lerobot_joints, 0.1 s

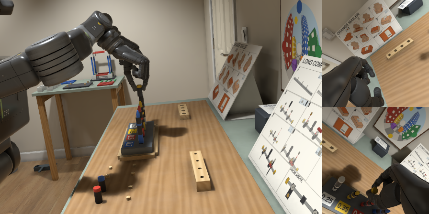R joints 109 16 -80 99 68 -96 79, 499 15 193, 0 0 -100, 100 0 0, 4, tips 15 33 125, 16 59 126, 6 44 65, -10 42 58, -22 41 52. L joints 98 82 -61 109 84 -86 26, 444 418 214, 0 0 -100, -100 0 0, 15, tips 17 -26 107, 17 -68 108, 6 -43 74, -9 -40 66, -21 -39 59. Torso joints 232. Base. Camera 581 -996 371, -2 97 -24, 100 0 -10
{"right_j1.pos": 109.0, "right_j2.pos": 16.0, "right_j3.pos": -80.2, "right_j4.pos": 98.7, "right_j5.pos": 67.9, "right_j6.pos": -96.1, "right_j7.pos": 79.4, "right_grip.pos": 4, "right_thumb_x.pos": 15.3, "right_thumb_y.pos": 32.8, "right_thumb_z.pos": 124.8, "right_index_x.pos": 15.6, "right_index_y.pos": 58.9, "right_index_z.pos": 126.1, "right_middle_x.pos": 6.2, "right_middle_y.pos": 44.3, "right_middle_z.pos": 64.7, "right_ring_x.pos": -9.7, "right_ring_y.pos": 41.5, "right_ring_z.pos": 57.5, "right_little_x.pos": -21.6, "right_little_y.pos": 40.9, "right_little_z.pos": 52.0, "left_j1.pos": 97.7, "left_j2.pos": 82.0, "left_j3.pos": -60.8, "left_j4.pos": 108.9, "left_j5.pos": 83.9, "left_j6.pos": -86.1, "left_j7.pos": 25.8, "left_grip.pos": 15, "left_thumb_x.pos": 17.3, "left_thumb_y.pos": -25.8, "left_thumb_z.pos": 106.5, "left_index_x.pos": 17.2, "left_index_y.pos": -68.0, "left_index_z.pos": 107.7, "left_middle_x.pos": 6.3, "left_middle_y.pos": -43.2, "left_middle_z.pos": 74.0, "left_ring_x.pos": -9.5, "left_ring_y.pos": -39.8, "left_ring_z.pos": 65.6, "left_little_x.pos": -21.5, "left_little_y.pos": -39.1, "left_little_z.pos": 59.2, "t1.pos": 231.6, "forward.pos": 0.0, "left.pos": 0.0, "turn_left.pos": 0.0}

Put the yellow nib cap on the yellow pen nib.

{"right_j1.pos": 108.6, "right_j2.pos": 13.0, "right_j3.pos": -81.1, "right_j4.pos": 97.5, "right_j5.pos": 66.9, "right_j6.pos": -95.7, "right_j7.pos": 81.5, "right_grip.pos": 0, "right_thumb_x.pos": 16.1, "right_thumb_y.pos": 42.0, "right_thumb_z.pos": 122.5, "right_index_x.pos": 17.2, "right_index_y.pos": 49.6, "right_index_z.pos": 123.5, "right_middle_x.pos": 6.1, "right_middle_y.pos": 44.2, "right_middle_z.pos": 65.4, "right_ring_x.pos": -9.8, "right_ring_y.pos": 41.3, "right_ring_z.pos": 57.8, "right_little_x.pos": -21.3, "right_little_y.pos": 41.0, "right_little_z.pos": 51.9, "left_j1.pos": 97.8, "left_j2.pos": 81.9, "left_j3.pos": -60.8, "left_j4.pos": 109.0, "left_j5.pos": 83.9, "left_j6.pos": -86.2, "left_j7.pos": 25.9, "left_grip.pos": 15, "left_thumb_x.pos": 17.2, "left_thumb_y.pos": -25.8, "left_thumb_z.pos": 106.5, "left_index_x.pos": 17.2, "left_index_y.pos": -68.0, "left_index_z.pos": 107.7, "left_middle_x.pos": 6.4, "left_middle_y.pos": -43.2, "left_middle_z.pos": 73.7, "left_ring_x.pos": -9.5, "left_ring_y.pos": -39.8, "left_ring_z.pos": 65.6, "left_little_x.pos": -21.3, "left_little_y.pos": -39.1, "left_little_z.pos": 59.0, "t1.pos": 231.3, "forward.pos": 0.0, "left.pos": 0.1, "turn_left.pos": 0.0}
